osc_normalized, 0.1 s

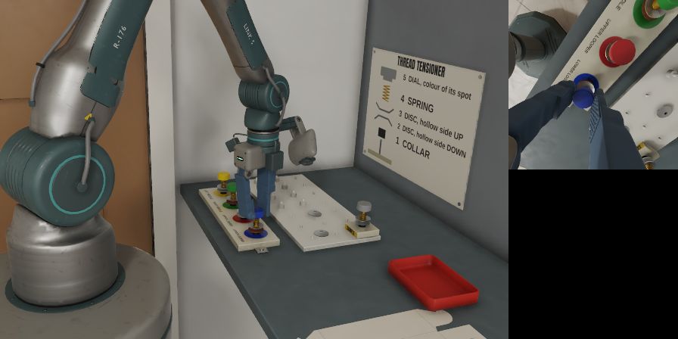R 429 -176 63, 0 -1 -100, 89 -46 0, 28. Base. Camera -550 -507 517, 89 32 -33, 34 -94 2

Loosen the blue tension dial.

[0.002, 0.018, 0.001, 0.001, -0.004, 0.351, 1.00, 0.000, 0.000, 0.000]
